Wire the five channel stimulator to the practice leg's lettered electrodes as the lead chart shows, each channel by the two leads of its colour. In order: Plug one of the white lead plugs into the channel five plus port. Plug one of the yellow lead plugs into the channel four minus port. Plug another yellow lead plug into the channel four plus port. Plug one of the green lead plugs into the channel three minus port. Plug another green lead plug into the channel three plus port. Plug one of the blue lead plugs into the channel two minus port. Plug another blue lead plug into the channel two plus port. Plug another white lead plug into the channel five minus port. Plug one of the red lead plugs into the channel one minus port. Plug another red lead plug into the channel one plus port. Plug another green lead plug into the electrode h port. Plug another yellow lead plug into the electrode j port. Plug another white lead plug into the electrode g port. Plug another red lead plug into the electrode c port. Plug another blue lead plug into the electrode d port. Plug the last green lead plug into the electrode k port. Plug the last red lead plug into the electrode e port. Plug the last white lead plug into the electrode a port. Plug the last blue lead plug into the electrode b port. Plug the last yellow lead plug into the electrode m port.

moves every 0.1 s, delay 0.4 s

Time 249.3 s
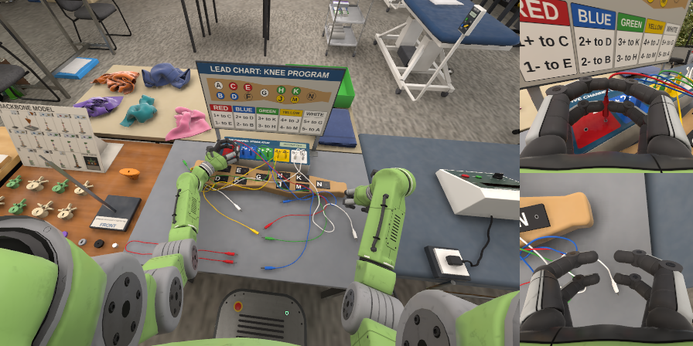C555 R592676336508597525596500471019t518482631i518518631m482518630r482482631e557628250 L474665402560500580580500440000t518508631i518497630m482490629r482510629e448641279

L499512497
L500513496
L500514496t501480484
hold
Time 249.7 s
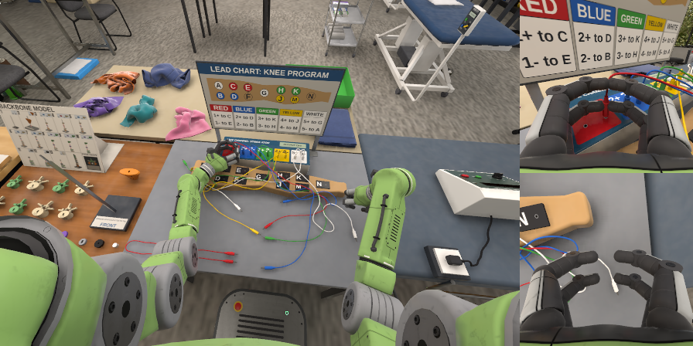C555 R592676336508597525596500471019t518482631i518518631m482518630r482482631e557628251 L474667402560499580580500440000t518508631i518497630m482490629r482510629e448641281

L499509497
L500505498t500480484
L500500499
L500498500
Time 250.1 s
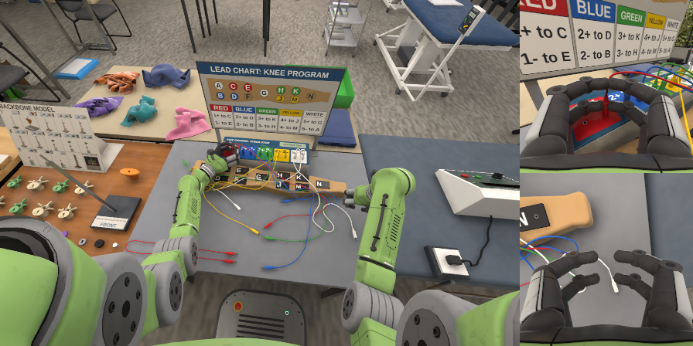C555 R592676337508597525596500471019t518482631i518518631m482518630r482482631e557628251 L474669402560499580580501440000t518508631i518497630m482490629r482510630e448641282

L500496500m500527480
hold
hold
hold
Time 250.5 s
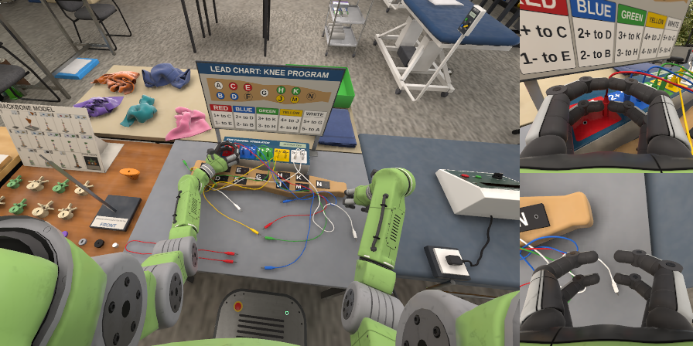C555 R592676336508597525596500471019t518482631i518518631m482518630r482482631e557628251 L474669402560500580580500440000t518508631i518497630m482490629r482510630e448641281

L500499499t500482485i500524479m500524482r500476482
L499502499t500493493i500510491m500513492r500487492
Lt500505499i500493499m500498499r500502499
Lt500510499i500486500m500492501r500507501
Lt500510500i500485501m500491501r500508501
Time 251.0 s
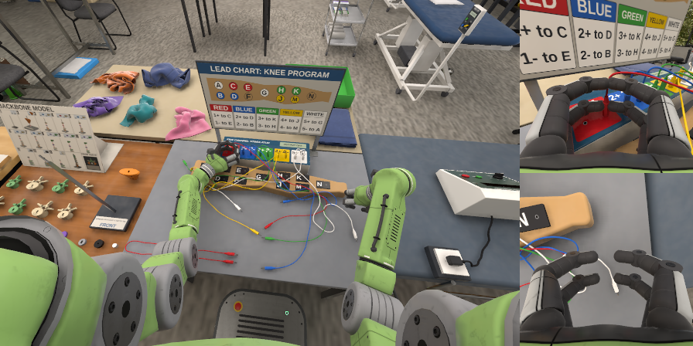C555 R592676336508597525596500471019t518482631i518518631m482518630r482482631e557628250 L474668402560500580580500440000t518508631i518497630m482490630r482510630e448641280

Li500490501r500508501
L498500497t500501501i500497501m500497501r500503501
L496498492t500499500m500500501
L492496487t500499500m500501500r500499500
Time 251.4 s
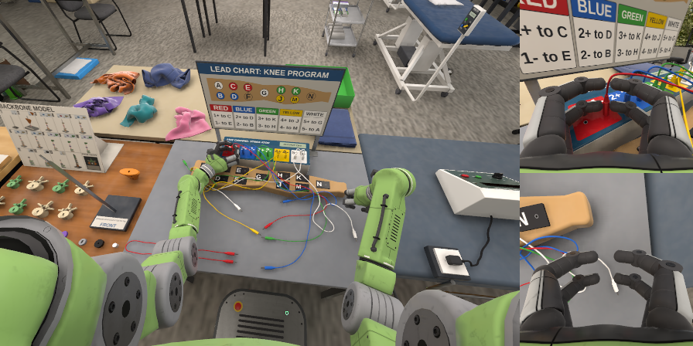C555 R592676336508597525596500471019t518482631i518518631m482518630r482482631e557628251 L474669402560500580580500440011t518515630i518488629m482486630r482514630e448641281

L488494482
L484493477
L482491473r500499500
L487486469501500501500
